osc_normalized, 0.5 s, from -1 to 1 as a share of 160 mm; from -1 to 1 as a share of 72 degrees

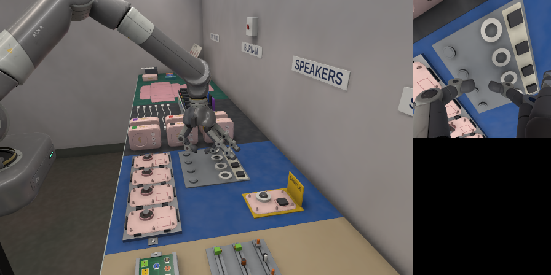R 608 212 854, 1 -2 -100, 85 -52 2, 25, tips 0 -26 158, 30 125 157, 0 23 160, -30 123 159. Base. Camera 419 -644 1307, 22 89 -41, 97 -25 -2

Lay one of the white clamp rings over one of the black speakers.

[0.382, 0.452, -0.082, 0.001, 0.002, 0.006, 0.67, 0.000, 0.000, 0.000, 0.000, 0.000, 0.000, 0.000, 0.000, 0.000, 0.000, 0.000, 0.000, 0.000, 0.000, 0.000]
